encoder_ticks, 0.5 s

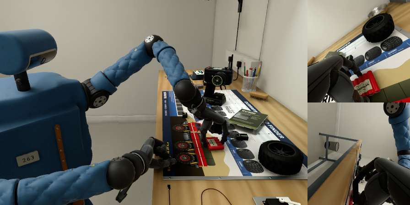R joints 97 -4 -91 66 -25 36 40, 526 275 920, 34 83 -44, -87 46 19, 9, tips 12 29 123, 25 66 125, 6 44 64, -13 42 57. L joints -17 132 18 107 81 -68 103, 566 460 920, 0 0 -100, -53 -85 0, 29, tips 17 -15 124, 26 -79 125, 6 -44 67, -13 -41 60. Torso joints 208. Camera 907 -133 1333, -69 63 -37, 68 73 -3
3156,2002,1016,2793,1768,2462,2504,9,12,29,123,25,66,125,6,44,64,-13,42,57,1858,3549,2256,3268,2973,1277,3219,29,17,-15,124,26,-79,125,6,-44,67,-13,-41,60,208

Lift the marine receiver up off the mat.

3187,2002,1021,2799,1774,2463,2529,0,19,53,115,23,40,115,6,45,63,-13,42,57,1787,3574,2363,3274,3013,1133,3391,14,18,-26,122,25,-68,124,6,-44,67,-13,-42,58,208
